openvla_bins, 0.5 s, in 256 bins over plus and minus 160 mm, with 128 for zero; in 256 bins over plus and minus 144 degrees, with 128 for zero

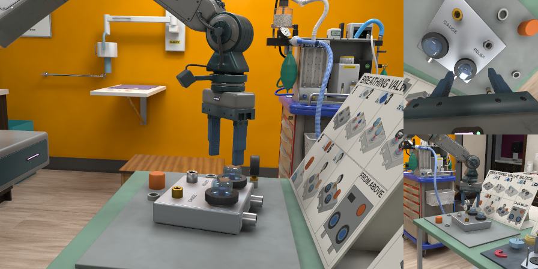R 46 37 738, -2 98 20, -51 -18 84, 70. Base. Camera 290, 3 -98 -20

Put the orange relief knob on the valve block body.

85 120 154 130 81 119 126 128 128 128
